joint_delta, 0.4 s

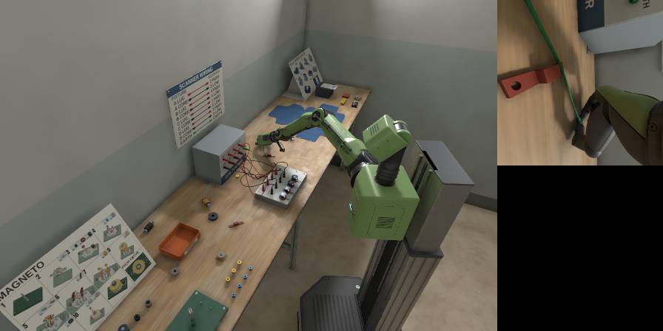R joints -59 113 65 -11 84, 483 -743 3, 2 -72 -69, 100 4 -2, 1, tips 18 34 106, 19 57 108, 6 43 73, -10 41 65. Torso joints 562. Base. Camera 439 855 1059, 7 -79 -61, -100 -7 -1

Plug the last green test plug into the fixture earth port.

R492502499499505499t502519489i504481488m500500496r500500496 T506 B500500500
